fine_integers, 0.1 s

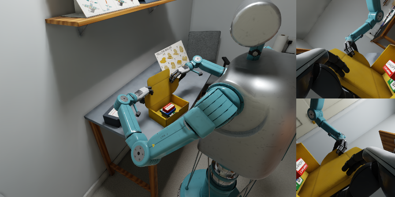R 494 -131 174, 26 59 -77, 0 80 61, 48, tips 13 15 124, 21 78 125, 5 78 125. L 497 114 173, 24 -60 -77, 3 79 -61, 48, tips 13 -15 124, 21 -78 125, 4 -78 125. Base. Camera -75 623 734, 60 -53 -60, -69 -72 -5
49417,-13150,17375,1180,27355,9242,4797,1277,1473,12381,2117,7778,12527,462,7762,12479,49729,11395,17299,-753,27456,-9351,4770,1270,-1507,12404,2135,-7753,12529,434,-7800,12512,0,0,0

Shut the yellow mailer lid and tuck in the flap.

49000,-12710,17408,3649,26814,9513,4745,1677,1573,12381,2115,7814,12598,428,7731,12526,49221,10976,17334,-3248,26949,-9664,4673,1670,-1607,12504,2133,-7771,12530,424,-7813,12497,2,7,-2
